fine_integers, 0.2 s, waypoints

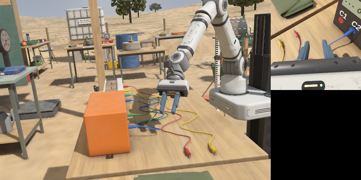R 619 439 105, 47 61 -64, 78 -62 -2, 33. Camera 898 1251 431, -19 -94 -27, -97 22 -8
61904,43933,10497,-22941,-11017,-10617,3339

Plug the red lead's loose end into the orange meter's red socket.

60757,46443,9247,-21245,-12653,-10046,3339
